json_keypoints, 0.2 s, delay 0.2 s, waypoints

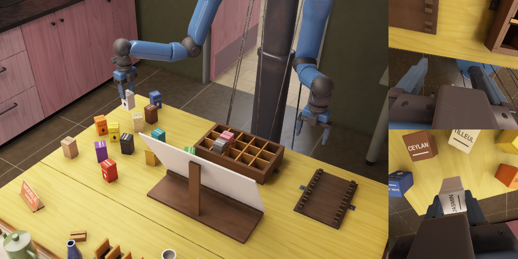R 457 -457 135, 0 0 -100, 99 -13 0, 43. L 300 341 127, 0 0 -100, 0 -100 0, 94. Base. Camera 1581 624 1074, -67 -43 -60, -54 84 0
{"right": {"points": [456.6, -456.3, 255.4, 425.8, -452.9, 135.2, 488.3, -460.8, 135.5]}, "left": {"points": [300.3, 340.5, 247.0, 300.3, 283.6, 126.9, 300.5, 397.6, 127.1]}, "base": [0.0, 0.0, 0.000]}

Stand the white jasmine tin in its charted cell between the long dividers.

{"right": {"points": [455.9, -440.7, 282.0, 430.3, -434.5, 161.9, 482.1, -448.1, 162.2]}, "left": {"points": [299.8, 340.4, 247.1, 300.2, 283.9, 126.8, 300.6, 397.9, 127.4]}, "base": [0.0, 0.1, 0.000]}
